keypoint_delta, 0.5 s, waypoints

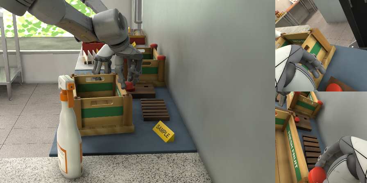R -30 365 1138, 0 100 0, 55 0 83, 30, tips 15 28 134, 26 74 136, 7 74 135, -11 47 60. L -141 451 1476, 0 100 0, 44 0 90, 50, tips 13 -18 134, 26 -84 136, 7 -84 135, -11 -43 71. Base. Camera 1336, 0 33 94, 100 -1 0

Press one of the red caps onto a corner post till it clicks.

R500522499509501513492501488t503542481i496476492m499480492r500500500 L500500500502500504498500496t500500500i500500500m500501500r500500500 B500500500
